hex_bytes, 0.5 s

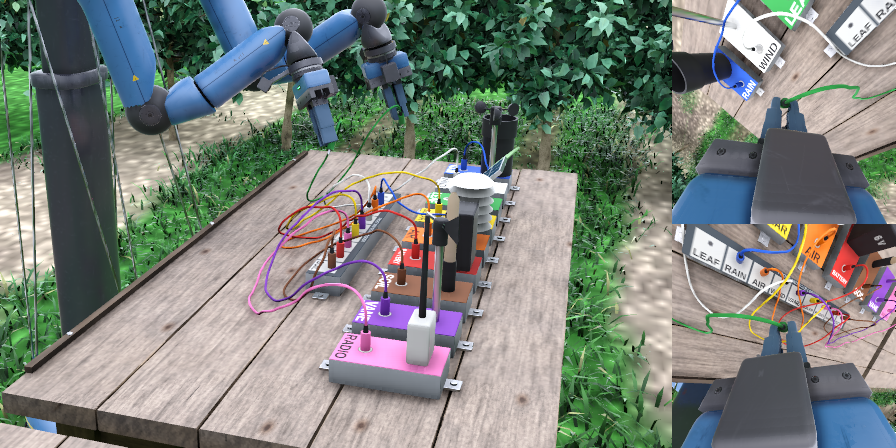R -11 396 1592, 31 89 -35, 29 -44 -85, 12. L 143 393 1815, 32 95 1, -93 32 -17, 12. Base. Camera 582, 0 34 94, 100 -1 0

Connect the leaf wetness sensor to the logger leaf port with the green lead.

C0B63E8C58FF9A6C21FFFC2D6589B26F2AE25B1FFF800800800
